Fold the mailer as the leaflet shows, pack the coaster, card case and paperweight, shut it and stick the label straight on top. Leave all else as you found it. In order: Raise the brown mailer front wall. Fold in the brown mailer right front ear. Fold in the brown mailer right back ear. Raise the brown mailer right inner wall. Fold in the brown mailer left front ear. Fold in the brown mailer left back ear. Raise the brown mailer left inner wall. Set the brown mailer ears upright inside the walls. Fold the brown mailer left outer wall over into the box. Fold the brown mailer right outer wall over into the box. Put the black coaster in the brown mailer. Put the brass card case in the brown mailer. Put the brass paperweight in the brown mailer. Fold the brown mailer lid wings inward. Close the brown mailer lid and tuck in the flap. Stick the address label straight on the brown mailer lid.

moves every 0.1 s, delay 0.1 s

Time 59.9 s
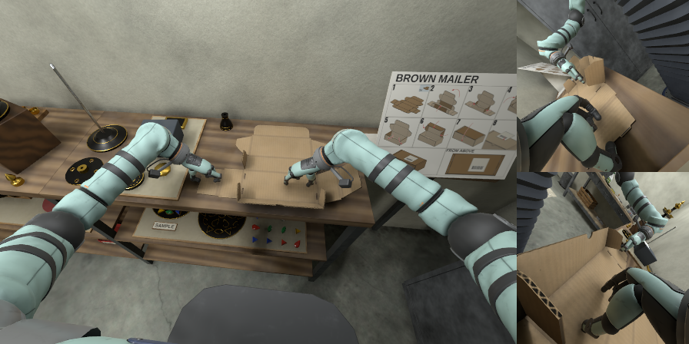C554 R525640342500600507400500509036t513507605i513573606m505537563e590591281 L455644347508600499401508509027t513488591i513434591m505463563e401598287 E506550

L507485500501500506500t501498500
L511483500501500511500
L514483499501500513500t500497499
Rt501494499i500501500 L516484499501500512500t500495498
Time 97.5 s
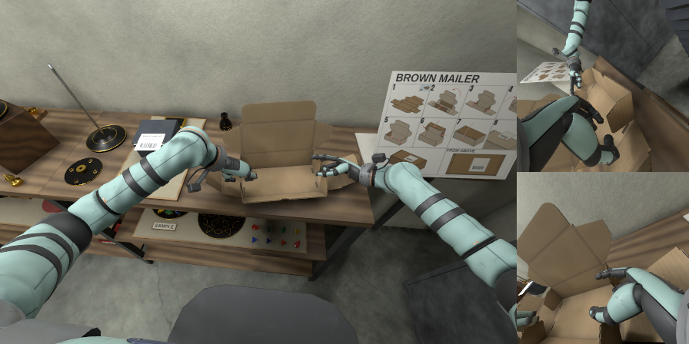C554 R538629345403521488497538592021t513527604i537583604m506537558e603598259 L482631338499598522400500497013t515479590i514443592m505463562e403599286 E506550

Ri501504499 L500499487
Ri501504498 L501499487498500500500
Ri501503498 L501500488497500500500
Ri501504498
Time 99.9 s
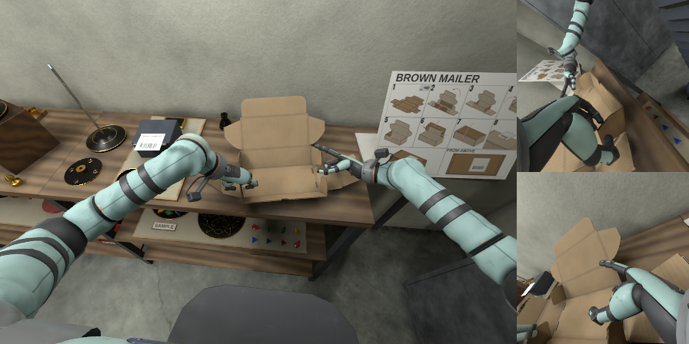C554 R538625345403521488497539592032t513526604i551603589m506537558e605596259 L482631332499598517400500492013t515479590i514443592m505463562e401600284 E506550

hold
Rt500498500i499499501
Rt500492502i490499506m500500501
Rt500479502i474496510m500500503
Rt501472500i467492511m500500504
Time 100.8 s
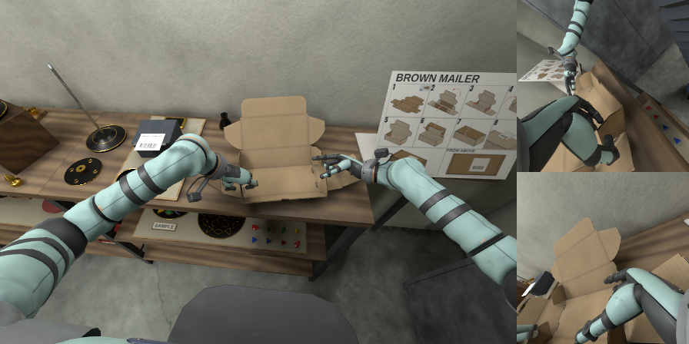C554 R538625345403521488497539592059t513493604i516591604m505537562e605596259 L482631332499598517400500492013t515479590i514443592m505463562e401600284 E506550

hold
hold
hold
R500497501508499500500t500506501i500494501 Lt500498500i501503499
R500496503515498499500t500509501i500491501 Lt500495500i501506499
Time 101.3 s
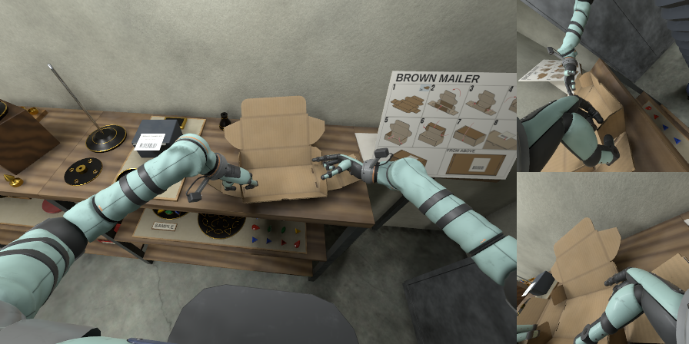C554 R538625345403521488497539592061t513490603i513589604m505537562e605596259 L482631332499598517400500492013t515479590i514443592m505463562e401600284 E506550

R499496504518498499500t500508501i500492501 Li501505500
R499495504519498499500t500506500i500494500 Li500505500
R499495503519499499500t500505501i500494501 Lt500498500i500505500
R499496503518499499500t500516501i500484501m500500498 Lt500498500i500505500
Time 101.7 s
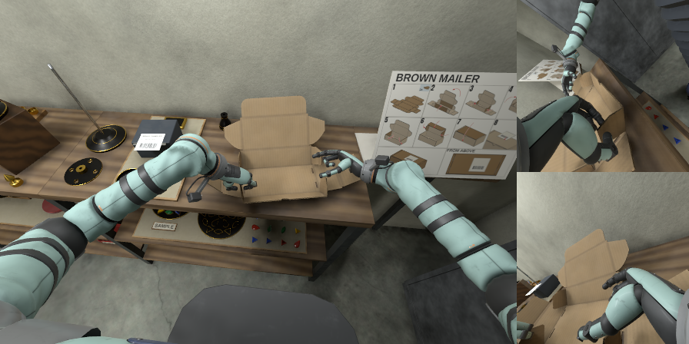C554 R538624347404525491494515599047t513499604i513579605m505537562e599602257 L482631332499598517400500492006t515475590i515448592m505463562e401600284 E506550

R499496504518498499500t500501500i499500500m500500501 Lt500498500i501505500
R499496504517498499500 Lt500497500i501505500
R499497501511499500500m500500501 Lt500497500i501505500
Lt500496500
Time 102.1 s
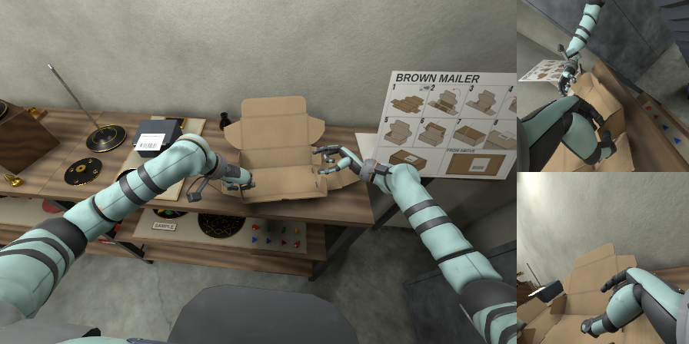C554 R538623349404529496492488599039t513505605i513574606m505537562e592608256 L482631332499598517400500492001t515472590i516454592m505463562e401600284 E506550

R500498499 Lt500496500
Lt500498498i500502498
Lt501494496i501507495m500500498
Lt501489493i502512491m500500497
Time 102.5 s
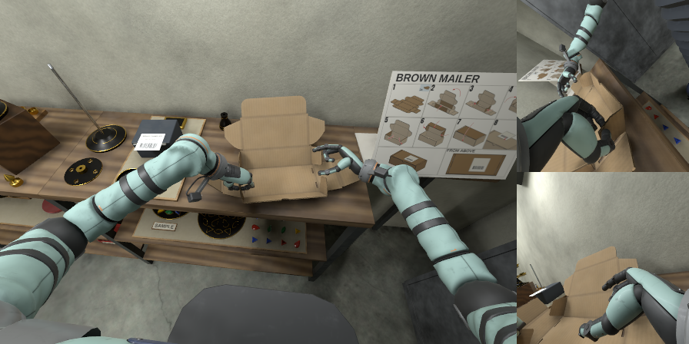C554 R538622349404529496492484598043t513502605i512577605m505537562e591608256 L482631332499598517400500492000t515470591i516456592m505463562e401600284 E506550

Lt502488493i503512492
Lt502487493i503513491m500500497
hold
Lm500500497
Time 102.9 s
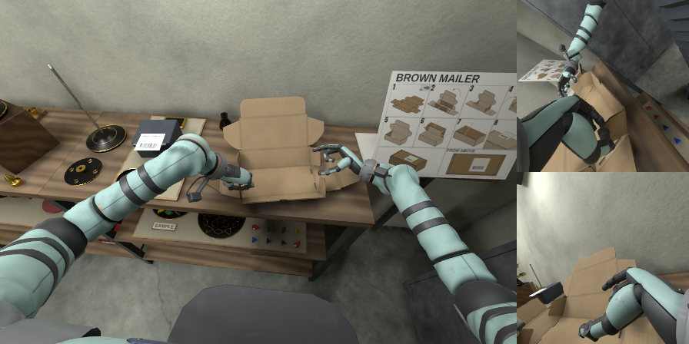C554 R538622349404529496492484598043t513502605i512577605m505537562e591608256 L482631332499598517400500492000t514469590i516457591m506463559e401600284 E506550

hold
hold
L502499504494500500500m500500498e507499507
L504500508487500499500
L503501510484500499500
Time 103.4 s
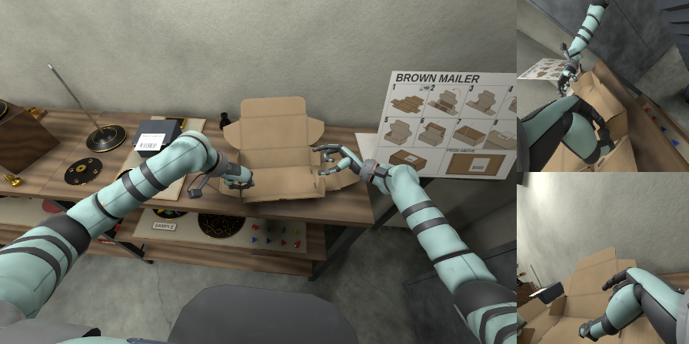C554 R538622349404529496492484598043t513502605i512577605m505537562e592608256 L483631333499599511400500492000t514469590i516458592m506463556e402600285 E506550

L500502510484500499500m500500498
L498502509487499499500
L498503509490499499500
L499504509493500499500
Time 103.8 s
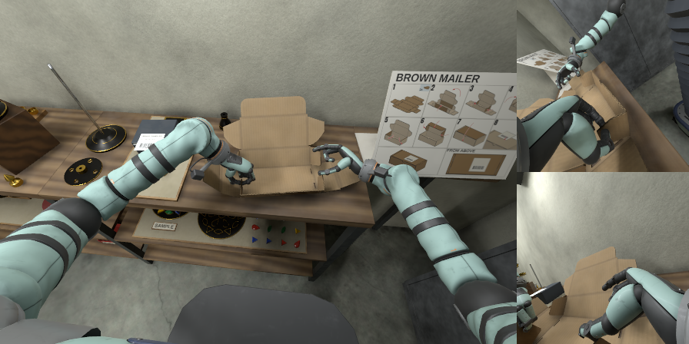C554 R538622349404529496492484598043t513502605i512577605m505537562e591608256 L483632337501599489400500492000t514469590i516458591m506463554e406596292 E506550

L499505508495500500500
L499506508496500500500
L499506507497500500500
L499504504498500500500
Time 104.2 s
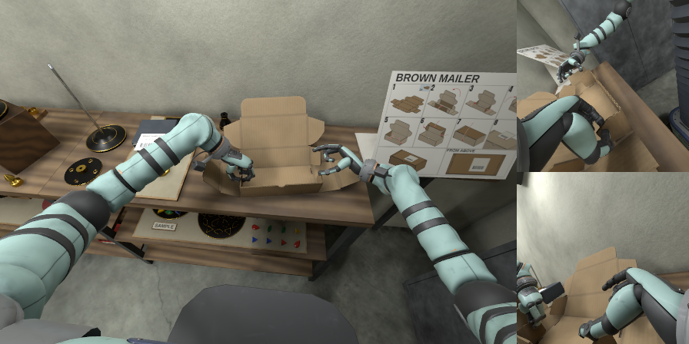C554 R538622349404529496492484598043t513502605i512577605m505537562e591608256 L483635341502598480400500492000t514469590i516458591m506463553e410595295 E506550

hold
hold
hold
R498501498500501499500
R497504496500502499500 L500499498
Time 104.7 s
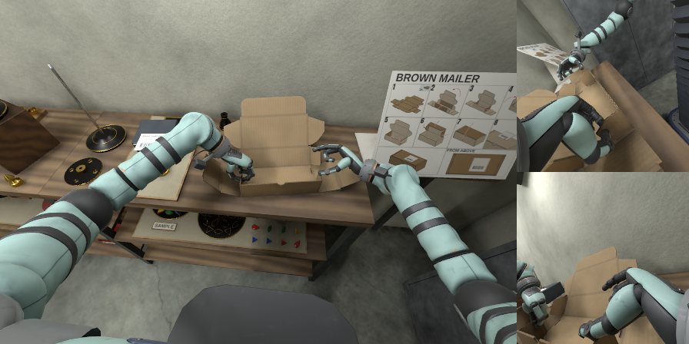C554 R538622349404529496492484598043t513502605i512577605m505537562e591608256 L483635341502598479400500492000t514469590i516458591m506463553e412595296 E506550

R497504496500502500500 L500498497
R497504496500502500500 L500498497
R498504497
R500505498
